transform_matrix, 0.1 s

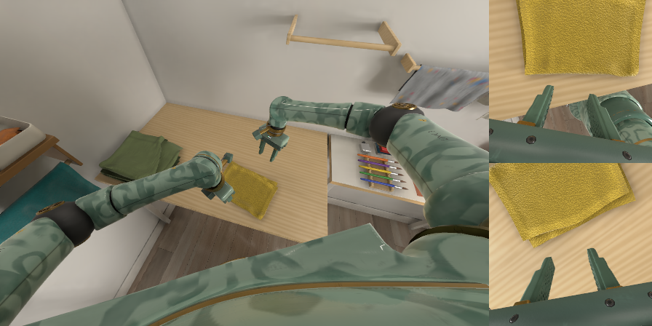R 498 -214 921, -9 16 -98, 84 54 1, 48. L 371 -8 918, 11 -15 -98, -84 -54 -2, 48. Base. Head -14 54. Camera 109 -18 1458, 56 -14 -81, -25 -97 0
right matrix: -0.535 0.840 -0.089 0.498 0.825 0.542 0.157 -0.214 0.180 0.010 -0.984 0.921; gripper: 0.048
left matrix: 0.527 -0.842 0.115 0.371 -0.829 -0.539 -0.152 -0.008 0.190 -0.015 -0.982 0.918; gripper: 0.048
base: 0.000 0.000 0.000
head: -0.250 0.949

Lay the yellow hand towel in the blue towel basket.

right matrix: -0.554 0.827 -0.099 0.503 0.812 0.563 0.157 -0.211 0.185 0.006 -0.983 0.919
left matrix: 0.551 -0.826 0.118 0.368 -0.812 -0.563 -0.153 -0.010 0.193 -0.012 -0.981 0.916
head: -0.248 0.948
